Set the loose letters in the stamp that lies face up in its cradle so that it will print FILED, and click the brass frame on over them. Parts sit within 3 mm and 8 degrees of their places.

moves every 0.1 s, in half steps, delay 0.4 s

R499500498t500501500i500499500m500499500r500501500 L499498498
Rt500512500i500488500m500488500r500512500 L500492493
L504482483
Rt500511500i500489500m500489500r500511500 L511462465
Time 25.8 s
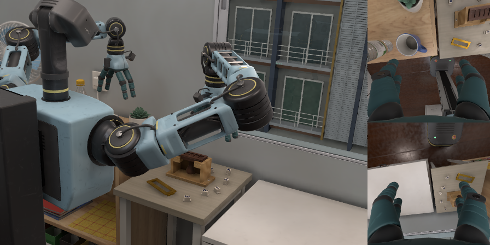C519 R524612559500600500422500562112t519434631i519566631m481566631r481434631e536570484 L443608639500600500578500438112t519566631i519434631m481434631r481566631e371567616

Rt500506499i500491499m500491499r500509499 L521440442
R498498497t500511501i500483502m500483502r500517502 L528420424
Rt500504500i500496500m500496500r500504500 L532406412
Rt500512500i500484500m500484500r500516500 L535400408
Rt500524497i500465493m500465493r500535493 L535400408e544448465
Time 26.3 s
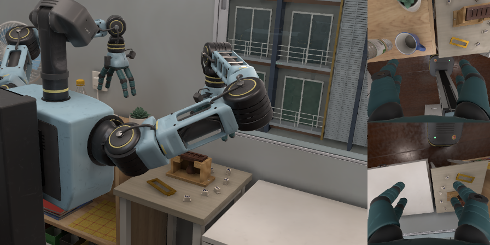C519 R524613559500600500422500562091t519447631i519554632m481554632r481446632e536570484 L444605636500600500578500438112t519566631i519434631m481434631r481566631e371566616

Rt500497500i500504499m500504499r500496499 L530410415e543450464
Rt500489500 L526422428
L519440443
L512458459
L507474474
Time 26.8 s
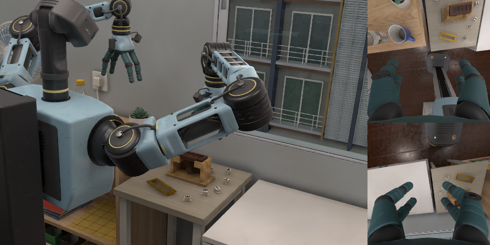C519 R524612559500600500422500562043t519468631i519527631m481527631r481473631e536570484 L451587620500600500578500438112t519566631i519434631m481434631r481566631e378558611

hold
hold
L498498497
Ri500501500m500501500r500499500
hold
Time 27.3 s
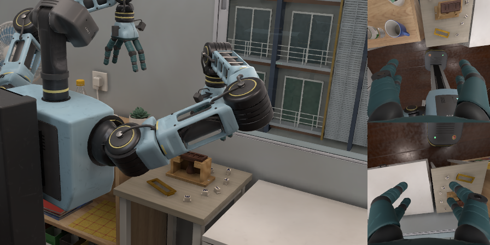C519 R524613559500600500422500562079t519452631i519547631m481547631r481453631e536570484 L454577611500600500578500438112t519566631i519434631m481434631r481566631e383551606

hold
hold
hold
R496498498 L496498498
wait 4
B502503502
B509511506
B518522512
B526532518
B533541522
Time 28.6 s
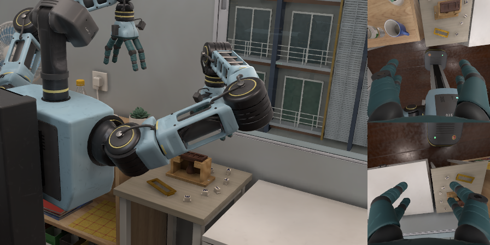C519 R524612559500600500422500562080t519452631i519548631m481548631r481452631e536570484 L454577610500600500578500438112t519566631i519434631m481434631r481566631e383551606

B538547525
L496500500 B540550527
B539550528
B537547526
B533541523
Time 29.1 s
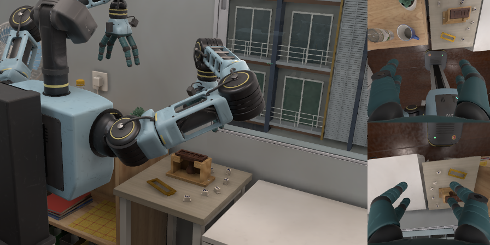C519 R517612579500600500419500558080t519452631i519548631m481548631r481452631e533569506 L446577627500600500581500442112t519566631i519434631m481434631r481566631e375551620

B527534519
B519524514
B511513507
hold
hold
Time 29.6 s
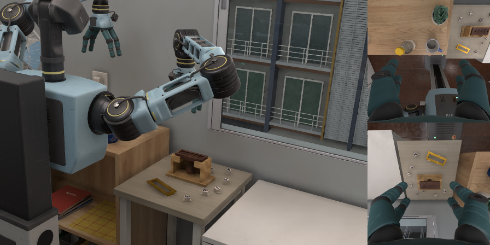C519 R502612620500600500414500550080t519452631i519548631m481548631r481452631e524570547 L425577661500600500586500450112t519566631i519434631m481434631r481566631e356551646

hold
hold
hold
hold
hold
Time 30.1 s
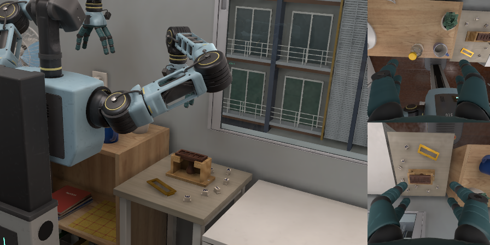C519 R497612630500600500412500548080t519452631i519548631m481548631r481452631e522570558 L420577669500600500588500452112t519566631i519434631m481434631r481566631e351551653

hold
hold
hold
hold
R509512505500502500500t500505500i500495500m500495500r500505500
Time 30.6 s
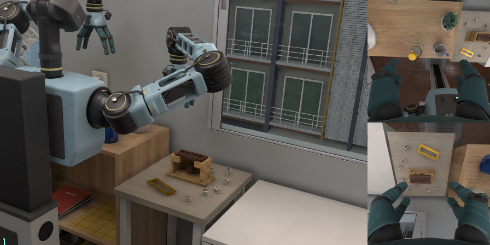C519 R497612630500600500412500548080t519452631i519548631m481548631r481452631e521570558 L420577669500600500588500452112t519566631i519434631m481434631r481566631e351551653

R522526511500506500500t500511500i500489500m500489500r500511500
R548556522500514500500t500511500i500489500m500489500r500511500
R569582532500524500500t500511500i500489500m500489500r500511500
R586606542500534500500t500512500i500489500m500489500r500511500
R596618545501540497500t500512500i500488500m500488500r500512500
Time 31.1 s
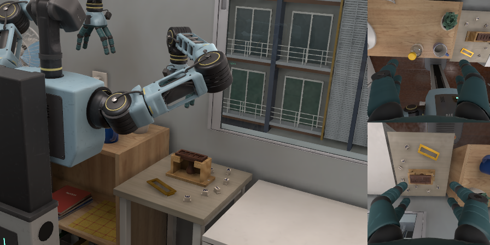C519 R497613630500600500412500548079t519453631i519547631m481547631r481453631e522570558 L420577669500600500588500452112t519566631i519434631m481434631r481566631e351551653

R598626544501546497500t500512500i500488500m500488500r500512500
R597630542501550497500t500506500i500493500m500493500r500507500
R594634539501552497500t500505500i500494500m500494500r500506500
R589636539503552497500t500504498i500493498m500494498r500506498e496550549
R581640534503548497500t500513496i500481494m500481494r500519494e493556552
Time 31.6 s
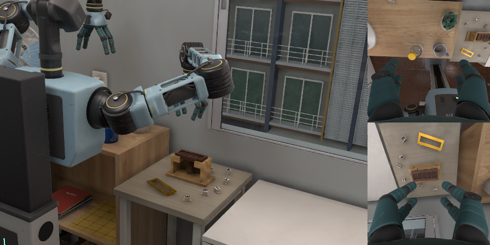C519 R510628637499600499421500562044t519471631i519531632m481531632r481469632e523576562 L420577669500600500588500452112t519566631i519434631m481434631r481566631e351551653

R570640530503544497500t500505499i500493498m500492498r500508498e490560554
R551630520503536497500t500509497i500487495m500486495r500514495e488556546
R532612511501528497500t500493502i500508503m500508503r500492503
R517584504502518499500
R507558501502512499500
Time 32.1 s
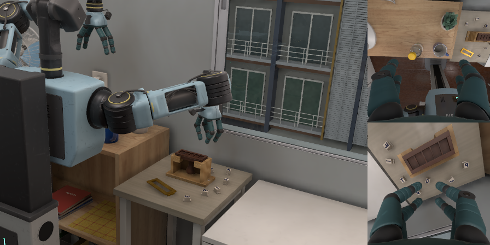C519 R529654645499600499446501584020t519482630i519518630m481518630r481482630e523586570 L420577669500600500588500452112t519566631i519434631m481434631r481566631e351551653

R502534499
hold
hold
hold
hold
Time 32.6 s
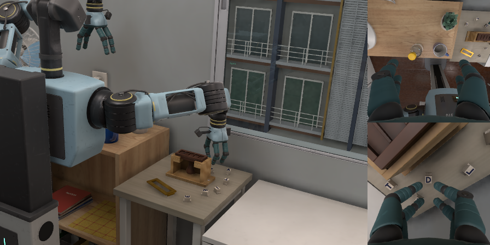C519 R536675648499600499462501592022t519480631i519518631m481518631r481482631e522595577 L420577669500600500588500452112t519566631i519434631m481434631r481566631e351551653

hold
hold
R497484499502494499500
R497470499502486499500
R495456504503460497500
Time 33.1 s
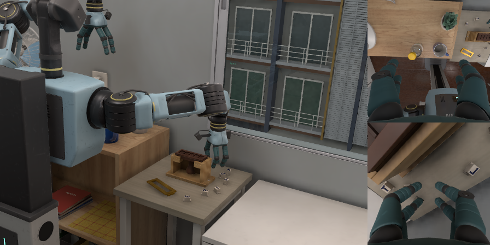C519 R536677648500600500463500593025t519479631i519520631m481520631r481480631e522596577 L420577669500600500588500452112t519566631i519434631m481434631r481566631e351551653

R492448507503434497500
R487446510502408495500
R487446510504394494500
R483450507504388494500
R486454502505386496500
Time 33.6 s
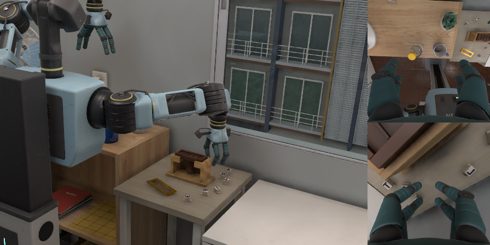C519 R536674648500600501457500590025t519479631i519520631m481520631r481480631e522594576 L420577669500600500588500452112t519566631i519434631m481434631r481566631e351551653

R487456499506384498500
R489460494508384499500
R493462488508384499500
R495466483506384500500e508494473
R501472476507384501500e508494473
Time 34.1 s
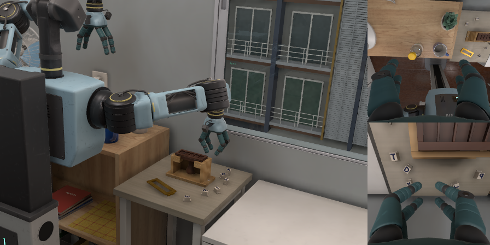C519 R534664650502600504410500543025t519479631i519520631m481520631r481480631e523591573 L420577669500600500588500452112t519566631i519434631m481434631r481566631e351551653

R505480470505384502500
R509490464506384504500
R513500462506384504500
R512508461504384505500
R515516462504384505500
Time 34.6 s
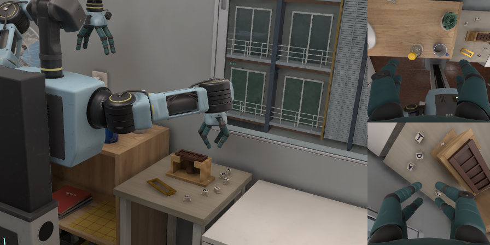C519 R532657648497600509406500467025t519479631i519520631m481520631r481480631e525590568 L420577669500600500588500452112t519566631i519434631m481434631r481566631e351551653

R516524461502384506500
R517534463500384506500
R516542465500388506500
R516552470500396506500
R512566478500424504500
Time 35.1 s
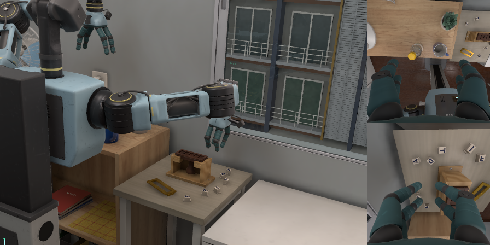C519 R535657641488599507456500410025t519479631i519520631m481520631r481480631e527592563 L420577669500600500588500452112t519566631i519434631m481434631r481566631e351551653

R508576484499454503500
R503570490
R500554496
hold
R497514499
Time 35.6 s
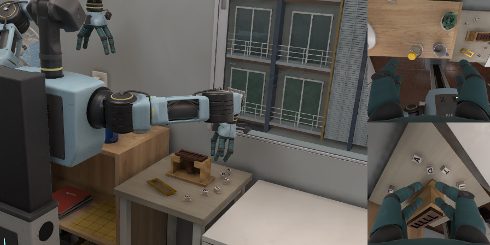C519 R538666635482598496526501403025t519479631i519520631m481520631r481480631e526597565 L420577669500600500588500452112t519566631i519434631m481434631r481566631e351551653

hold
hold
hold
R499508498
R498518496e497502510
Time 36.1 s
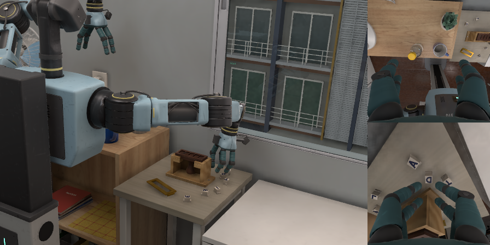C519 R539676634482598494534500406025t519479631i519520631m481520631r481480631e526601567 L420577669500600500588500452112t519566631i519434631m481434631r481566631e351551653

R498528496
R497530497
R497524499
hold
hold
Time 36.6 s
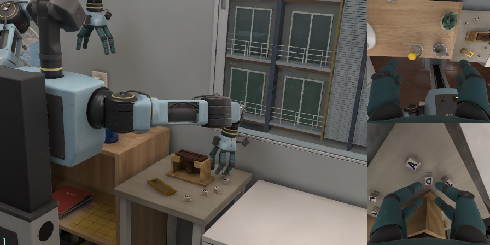C519 R539678634482598494534500406025t519479631i519520631m481520631r481480631e526602567 L420577669500600500588500452112t519566631i519434631m481434631r481566631e351551653

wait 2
Rt500504500i500495500m500495500r500505500
hold
Rt500504500i500495500m500495500r500505500
Rt500504500i500495500m500495500r500505500
Rt500504500i500496500m500496500r500504500
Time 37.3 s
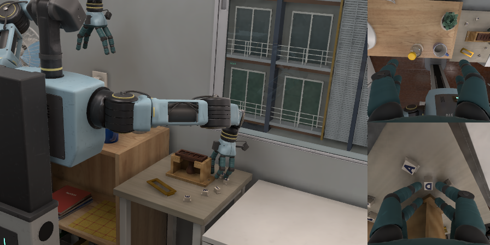C519 R539682634482598494534500406025t519479631i519520631m481520631r481480631e525603568 L420577669500600500588500452112t519566631i519434631m481434631r481566631e351551653

Rt500504500
Rt500503498i500493497m500494497r500506497
Rt500508496i500485493m500488494r500512494
R497496499t500511495i500479490m500483491r500517491
R497482499i500481491
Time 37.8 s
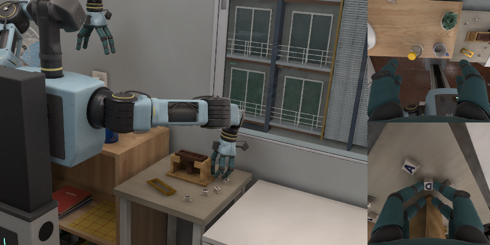C519 R539682634482598494534500406013t519485631i519514632m481513631r481487631e525603568 L420577669500600500588500452112t519566631i519434631m481434631r481566631e351551653

R497462499499498498500t500511496m500489495r500511495
R499428498499488498500
R498396496498478501500
R498370494498466501500
R491362495498458501500
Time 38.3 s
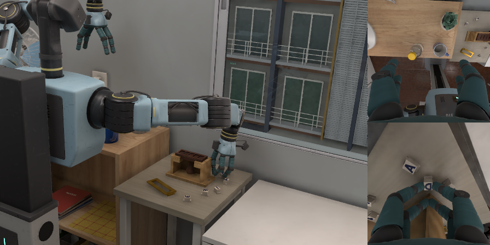C519 R539681634482598494534500406011t519486630i519513631m481506628r481494628e525602568 L420577669500600500588500452112t519566631i519434631m481434631r481566631e351551653

R464380495498454501500
R433408499498452501500
R398440503498450501500
R371464507498446501500e494478511
R359484508498448501500e491480521
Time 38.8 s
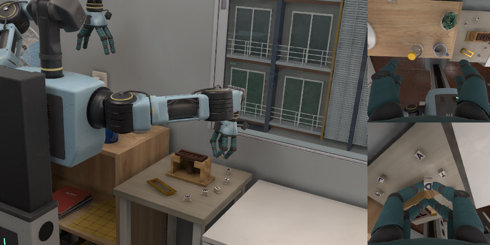C519 R538660633484598491551500414011t519486630i519513631m481506628r481494628e526595566 L420577669500600500588500452112t519566631i519434631m481434631r481566631e351551653

R358498506498452501500
R375508506501462502500
R398514503501472502500
R428516504499482503500
R455516501499490503500
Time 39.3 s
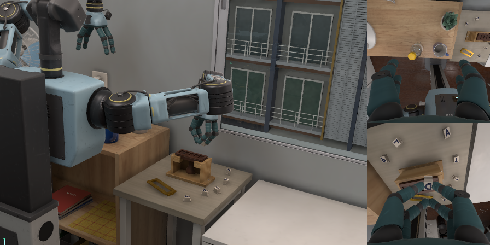C519 R518650634489598485577499436011t519486630i519513631m481506628r481494628e526590566 L420577669500600500588500452112t519566631i519434631m481434631r481566631e351551653

hold
hold
hold
hold
hold
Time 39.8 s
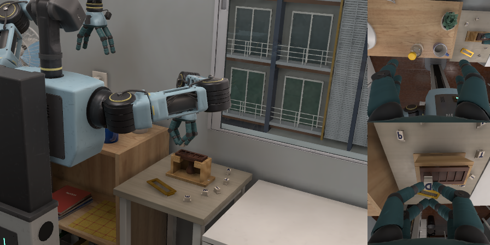C519 R502653635491598483586499449011t519486630i519513631m481506628r481494628e524589570 L420577669500600500588500452112t519566631i519434631m481434631r481566631e351551653

R499508498
R499516498
R499522498
R499524498
R499522498
R499520498
R499518498
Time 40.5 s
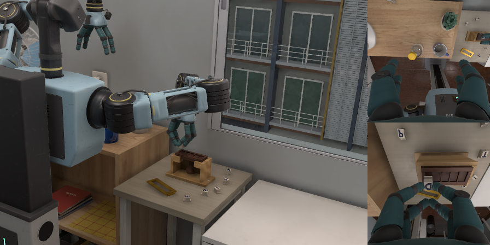C519 R501654635490598483586500449011t519486630i519513631m481506628r481494628e524590571 L420577669500600500588500452112t519566631i519434631m481434631r481566631e351551653

R499516498
hold
R497504499502500499500
hold
hold
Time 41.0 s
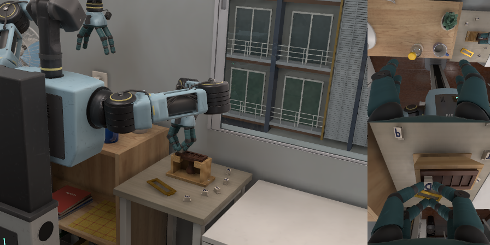C519 R501659635490598483586500449011t519486630i519513631m481506628r481494628e524592571 L420577669500600500588500452112t519566631i519434631m481434631r481566631e351551653

R499502498
hold
Rt500508497i500486494m500492496r500508496
Rt500503499i500495498m500497499r500503499
R497500499500500500500t500499500i500501500m500501500r500499500
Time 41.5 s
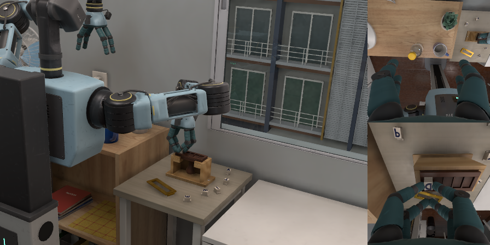C519 R501660635491598484586500449010t518486630i519513631m481506628r481494628e524592571 L420577669500600500588500452112t519566631i519434631m481434631r481566631e351551653

R497498499t500497500i500503500m500503500r500497500
Rt500494500i500504500m500505500r500495500
R499496498t500492501i500508500m500511502r500489502
R499492498t500495501m500511502r500489502
R497482499502506499500i500504500m500510502r500490502
R498470501502514499500
R497456510500538500500m500504501r500496501
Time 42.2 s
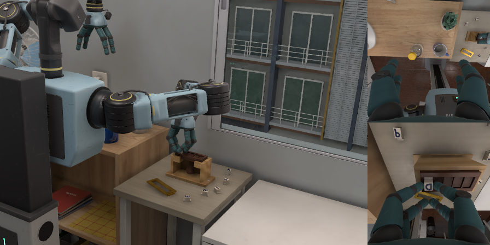C519 R501660635490598484586500449017t518483630i519516631m481509628r481491628e524592571 L420577669500600500588500452112t519566631i519434631m481434631r481566631e351551653

R499450520500564500500
R505462534500588500500
R512482549500602500500e492494518
R515504557501612502500e491496521
R518518560501616502500
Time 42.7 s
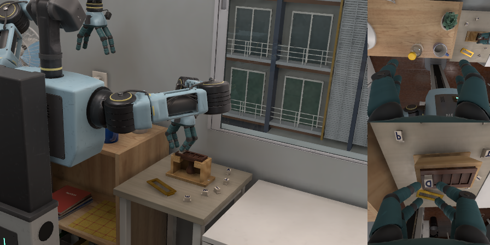C519 R501656636490598485582500443028t518478631i519522631m481520631r481480631e524591570 L420577669500600500588500452112t519566631i519434631m481434631r481566631e351551653

R519526557500620500500
R520530554500622500500
R521532552502622499500
R522534549502622499500
R526536548502622499500
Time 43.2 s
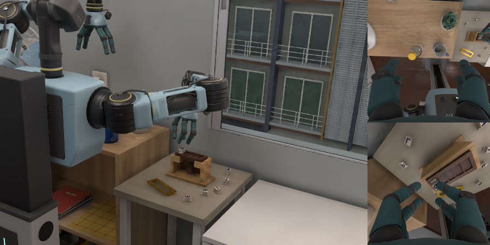C519 R503653645482598494530500405028t518478631i519522631m481522631r481479631e523590573 L420577669500600500588500452112t519566631i519434631m481434631r481566631e351551653

R525538546502622499500
R529540544502622499500
R529540544502622499500e484502530
R532544541502620499500
R531546539502614499500
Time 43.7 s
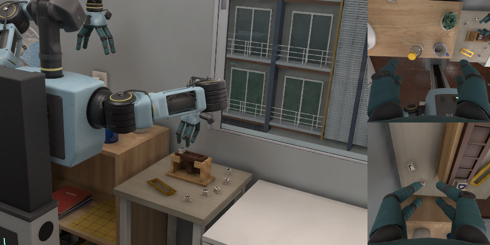C519 R508659656484598509451500413028t518478631i519522631m481522631r481478631e522592576 L420577669500600500588500452112t519566631i519434631m481434631r481566631e351551653

R531548535502602499500
R527546530502586499500
R519540520502560499500
R512530513502534499500
R505520507502516499500
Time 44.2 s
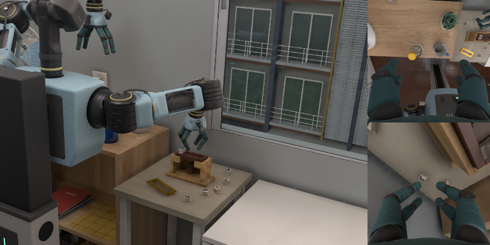C519 R514668665496598518403500476028t518478631i519522631m481522631r481478631e519593581 L420577669500600500588500452112t519566631i519434631m481434631r481566631e351551653

hold
hold
hold
hold
R498508496498500501500
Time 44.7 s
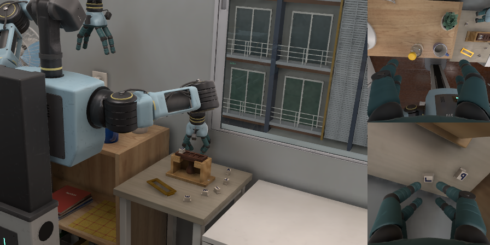C519 R518676670503598519401500516028t518478631i519522631m481522631r481478631e516596586 L420577669500600500588500452112t519566631i519434631m481434631r481566631e351551653

R498518496
R498528496
R499532498
R499526498
hold
hold
